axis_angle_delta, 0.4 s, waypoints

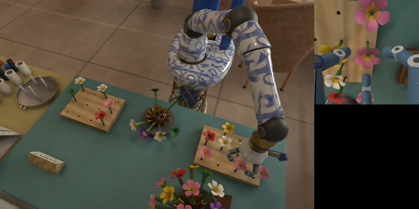R 537 335 131, 0 1 -100, 89 -46 0, 62, tips 0 -39 147, 34 19 146, -34 19 146. Base. Camera 899 139 867, -55 -22 -81, -36 93 -1

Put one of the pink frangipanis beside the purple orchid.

position: 0.1 0.0 -3.2; rotation: 0.54 -0.84 0.03 0.1; gripper: 3.7; thumb: 0.0 1.4 0.0; index: -1.1 -0.7 0.0; middle: 1.1 -0.7 0.0
base: 0.0 0.0 0.0
